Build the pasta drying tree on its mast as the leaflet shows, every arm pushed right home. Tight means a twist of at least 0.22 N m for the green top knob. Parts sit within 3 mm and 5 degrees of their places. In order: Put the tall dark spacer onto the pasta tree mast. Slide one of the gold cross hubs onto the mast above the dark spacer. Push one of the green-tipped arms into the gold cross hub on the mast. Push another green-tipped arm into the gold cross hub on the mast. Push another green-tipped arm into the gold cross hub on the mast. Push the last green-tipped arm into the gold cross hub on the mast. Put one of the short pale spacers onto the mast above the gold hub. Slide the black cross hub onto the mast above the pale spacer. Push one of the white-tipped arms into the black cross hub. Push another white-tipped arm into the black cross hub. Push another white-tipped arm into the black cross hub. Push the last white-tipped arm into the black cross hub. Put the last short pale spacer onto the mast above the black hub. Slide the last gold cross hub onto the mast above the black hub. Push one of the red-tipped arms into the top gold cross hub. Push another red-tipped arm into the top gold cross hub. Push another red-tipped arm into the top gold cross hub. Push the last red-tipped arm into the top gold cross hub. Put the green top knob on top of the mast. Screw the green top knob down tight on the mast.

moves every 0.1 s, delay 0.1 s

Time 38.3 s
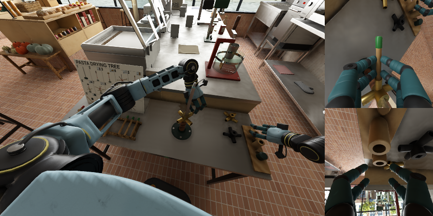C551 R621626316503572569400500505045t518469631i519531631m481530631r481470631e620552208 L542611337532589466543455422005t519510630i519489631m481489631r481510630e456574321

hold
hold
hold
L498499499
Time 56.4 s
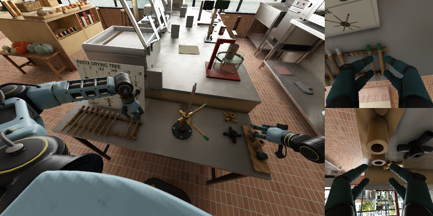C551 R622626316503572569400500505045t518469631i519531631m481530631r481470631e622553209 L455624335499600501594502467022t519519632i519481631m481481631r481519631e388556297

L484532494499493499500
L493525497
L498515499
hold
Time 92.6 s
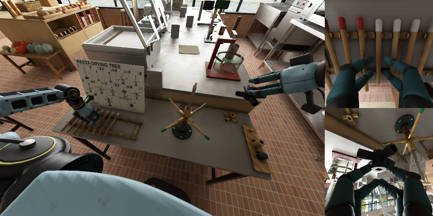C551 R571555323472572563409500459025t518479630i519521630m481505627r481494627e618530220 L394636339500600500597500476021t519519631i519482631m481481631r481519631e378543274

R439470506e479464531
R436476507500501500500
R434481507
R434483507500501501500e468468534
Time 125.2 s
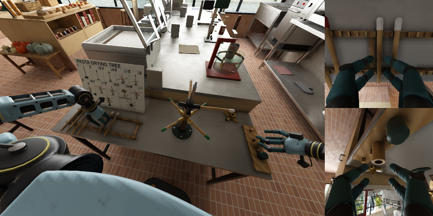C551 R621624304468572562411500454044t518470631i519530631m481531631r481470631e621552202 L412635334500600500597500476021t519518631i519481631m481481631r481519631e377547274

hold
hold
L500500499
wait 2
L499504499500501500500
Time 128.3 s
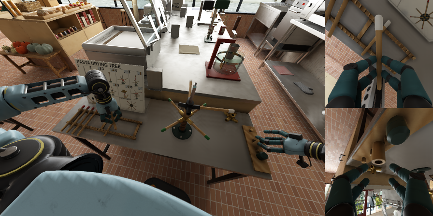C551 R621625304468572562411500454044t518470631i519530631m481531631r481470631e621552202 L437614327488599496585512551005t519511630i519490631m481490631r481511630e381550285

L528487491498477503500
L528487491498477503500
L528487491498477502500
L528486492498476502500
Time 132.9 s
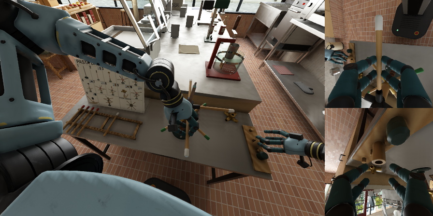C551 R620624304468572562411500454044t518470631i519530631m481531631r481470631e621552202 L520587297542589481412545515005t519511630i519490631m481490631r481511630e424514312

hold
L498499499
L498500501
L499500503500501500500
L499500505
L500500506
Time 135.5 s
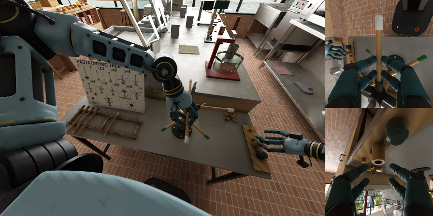C551 R620624304468572562411500454044t518470631i519530631m481531631r481470631e621552203 L522588307542589480412545516005t519511630i519490631m481490631r481511630e425517315

hold
hold
Lt500485493i500526485m500526485r500475486
Lt500494498i500511496m500511496r500490496
Lt500501500i500499500m500499500r500501500
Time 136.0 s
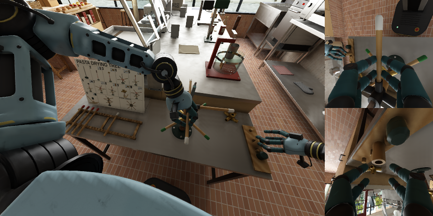C551 R620624304468572562411500454044t518470631i519530631m481531631r481470631e621552202 L522588307542589480412545516006t519511630i519489631m481490631r481511630e425517315

L499500500500501499500t500503500i500497500m500497500r500503500
Lt500505500i500496500m500496500r500505500
L498499500t500506500i500494499m500493499r500506500
L495493499i500495500
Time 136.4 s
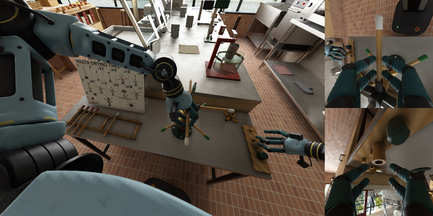C551 R620624304468572562411500454044t518470631i519530631m481531631r481470631e621552202 L522588307542588480413546516015t519516630i519485631m481485631r481516630e425518315

L492487497m500496500r500502501
L489482492501504501500m500499500
L487482487501510502500
L484486487501517503500
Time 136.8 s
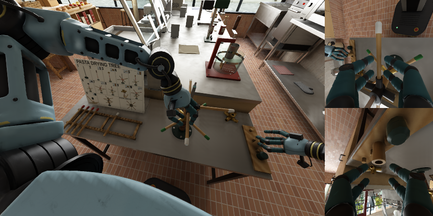C551 R621624304468572562411500454044t518470631i519530631m481531631r481470631e621552202 L519583305541589479413545521021t519519631i519482631m481481631r481518631e422517314

L480492491501521503500t500500501
L475497499502523503500
L471499505502523503500
L469500508502524503500
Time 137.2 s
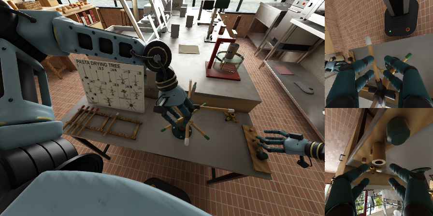C551 R620624304468572562411500454044t518470631i519530631m481531631r481470631e621552202 L511581304531591472420541543021t519519631i519482631m481481631r481518631e418520314

L469500509502524503500
L469500509503524502500
L469500509503524502500
L468500509503524502500
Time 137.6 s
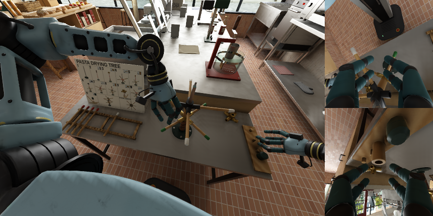C551 R620624304468572562411500454044t518470631i519530631m481531631r481470631e621552202 L500581307521592467435538566021t519519631i519482631m481481631r481518631e413524313

L468500509503524503500
L468500509504524503500
L469500509504524502500
L469500508504524501500e490503495
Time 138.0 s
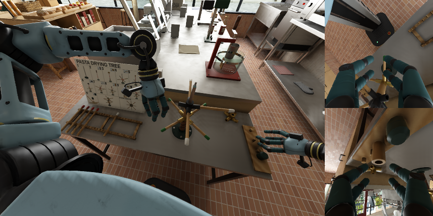C551 R621624304468572562411500454044t518470631i519530631m481531631r481470631e621552202 L489581311509594467456534583021t519519631i519482631m481481631r481518631e409527312

L469500508504523501500
L468500509504524501500
L468500509504524501500
L469500509504524501500
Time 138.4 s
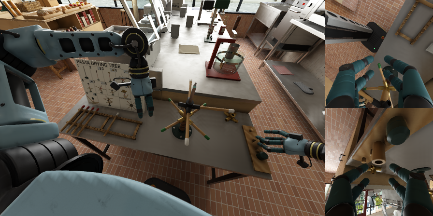C551 R621625304468572562411500454044t518470631i519530631m481531631r481470631e621552202 L478581314500595470481530594021t519519631i519482631m481481631r481518631e404529310

L469501508504524501500
L469502508504524500500
L470504508504524500500
L471506508504524500500
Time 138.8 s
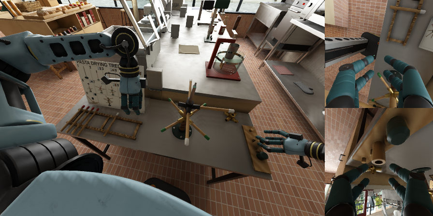C551 R621625304468572562411500454044t518470631i519530631m481531631r481470631e621552202 L468582317493597475509525596021t519519631i519482631m481481631r481518631e399533307

L472508507504524500500
L473511507503524499500
L473513507503523499500
L474515506503523498500
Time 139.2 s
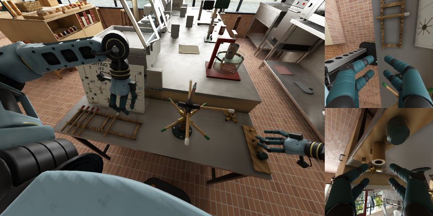C551 R621625304468572562411500454044t518470631i519530631m481531631r481470631e621552202 L458585320488598482536521591021t519519631i519482631m481481631r481518631e393538303

L475517506503523498500
L477520505503524498500
L478521506503524498500
L478522505503524498500
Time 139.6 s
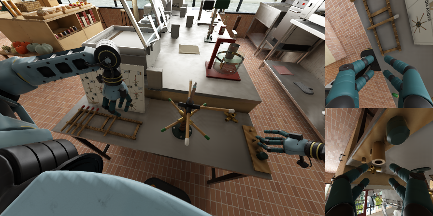C551 R621625304468572562411500454044t518470631i519530631m481531631r481470631e621552202 L450592323487598488561517577021t519519631i519482631m481481631r481518631e388545297

L478523505503523498500
L478524505502523497500
L479523505502523497500
L479523505502523497500
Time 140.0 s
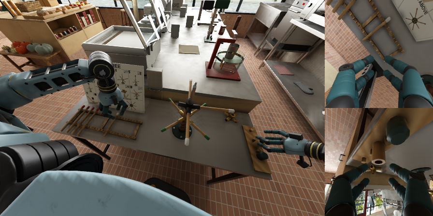C551 R621625304468572562411500454044t518470631i519530631m481531631r481470631e621552202 L443601325488599494581513557021t519519631i519482631m481481631r481518631e383551290

L479523505502523497500
L478523505501523497500
L478524505501523497500
L478524505501524497500
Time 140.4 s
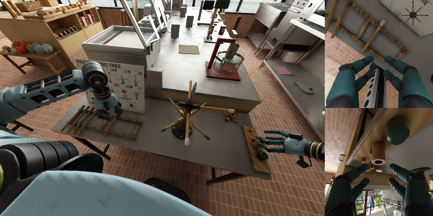C551 R621625304468572562411500454044t518470631i519530631m481531631r481470631e621552202 L435609328492600498594509532021t519519631i519482631m481481631r481518631e380557282

L478524505501524497500e495513478
L478523505500524496500e496513479
L479523506500523496500
L479524506500523496500
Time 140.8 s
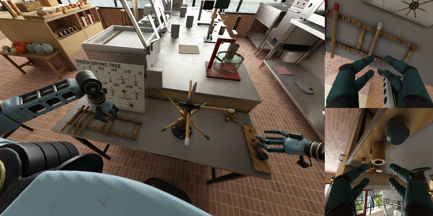C551 R621624304468572562411500454044t518470631i519530631m481531631r481470631e621552202 L428618330496600500600504504021t519519631i519482631m481481631r481518631e378561274

L479526505500522497500
L481532504500520498500
L485537503500516498500
L491534502500510499500e500491506
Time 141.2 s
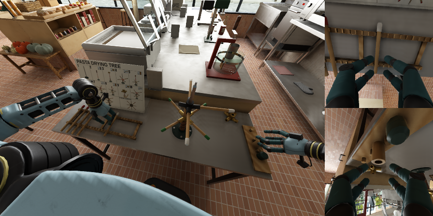C551 R621624304468572562411500454044t518470631i519530631m481531631r481470631e621552202 L421629332500600500598500479021t519519631i519482631m481481631r481518631e377561271

L496525500e500488508
L499514500
hold
hold
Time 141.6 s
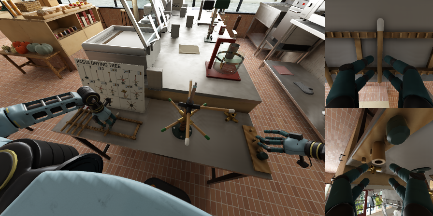C551 R621624304468572562411500454044t518470631i519530631m481531631r481470631e621552202 L420636332500600500597500475021t519519631i519482631m481481631r481518631e377558273

hold
hold
hold
L501499499
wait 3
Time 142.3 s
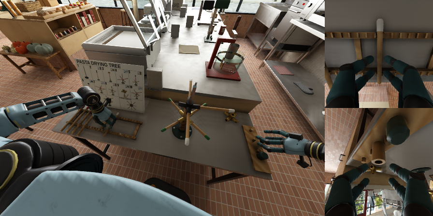C551 R621624304468572562411500454044t518470631i519530631m481531631r481470631e621552202 L421635332500600500597500475021t519519631i519482631m481481631r481518631e377558273

L501504498
L501508498t500494500i500505500m500505500r500494500
L501511498
L500511499t500494500i500505500r500494500
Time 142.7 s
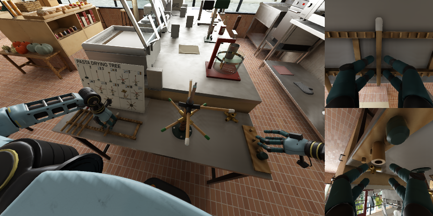C551 R621624304468572562411500454044t518470631i519530631m481531631r481470631e621552202 L421638332500600500597500475014t519515632i519484631m481484631r481515631e378558274

L500508499t500494500i500505500m500505500r500494500
Lt500494500i500505500m500505500r500494500
Lt500498500i500501500m500501500r500498500
Lt500491496i500513494m500512495r500487494
L499501499t499484491i500525486m500524487r500476486
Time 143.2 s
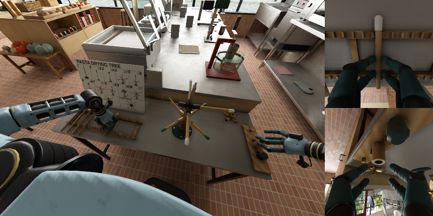C551 R621624304468572562411500454044t518470631i519530631m481531631r481470631e621552203 L421640332500600500597500475008t519511632i519486632m481486632r481511632e378557275

L499500499t499478487i500533479m500532480r500468479
L499494499t500479488
L500486499r500470480
L505474499501497499500t500480489
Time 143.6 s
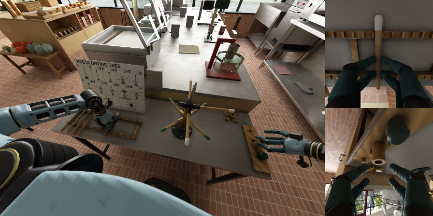C551 R621624304468572562411500454044t518470631i519530631m481531631r481470631e621552202 L421639332500600500597500475005t519509631i519488631m481488631r481509631e378557274

L510465500501492500500
L518463500501486500500
L525465500501481500500
L530469501501478500500
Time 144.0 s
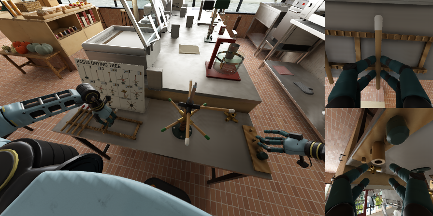C551 R621624304468572562411500454044t518470631i519530631m481531631r481470631e621552203 L425627332500600501599500486005t519509631i519488631m481488631r481509631e377557274

L533472500501477500500
L535474500501477500500
L536475500501477499500
L536477501501477500500
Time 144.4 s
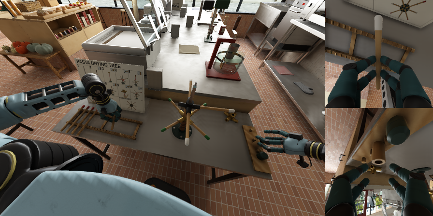C551 R621624304468572562411500454044t518470631i519530631m481531631r481470631e621552202 L437617332499600503599500514005t519509631i519488631m481488631r481509631e380555283

L537477501501477500500
L537478501501477500500
L537477500502477500500
L537478500502477500500
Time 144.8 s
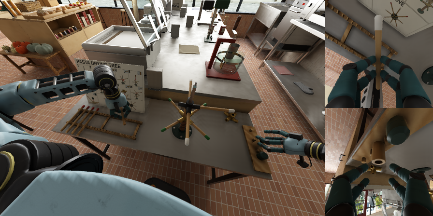C551 R621624304468572562411500454044t518470631i519530631m481531631r481470631e621552202 L450610333498600504591500541005t519509631i519488631m481488631r481509631e386550294

L537477500501477500500
L538477501501477500500
L537477501501477500500
L537478501501477500500e533480529
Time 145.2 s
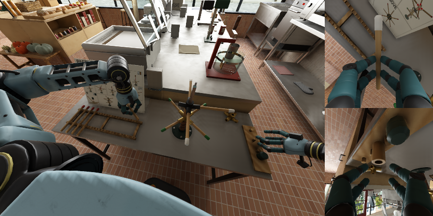C551 R621624304469572562411500454044t518470631i519530631m481531631r481470631e621552202 L463601333496600505576500565005t519509631i519488631m481488631r481509631e395545306

L537478500501477500500
L537478500501477501500
L537478500501477501500e538477521
L537477501501477501500
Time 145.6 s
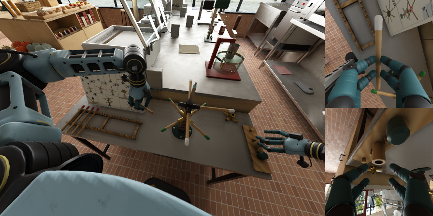C551 R621624304469572562411500454044t518470631i519530631m481531631r481470631e621552202 L477594333493600504555500584005t519509631i519488631m481488631r481509631e408537315

L537478501501477500500
L537481500501479500500
L536486499500481500500
L529494498500487500500
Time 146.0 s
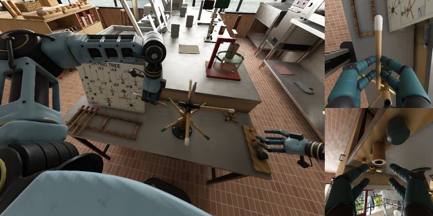C551 R621624304468572562411500454044t518470631i519530631m481531631r481470631e621552202 L490586334490599503530500595005t519509631i519488631m481488631r481509631e421531320

L521501497
L511504497
hold
hold
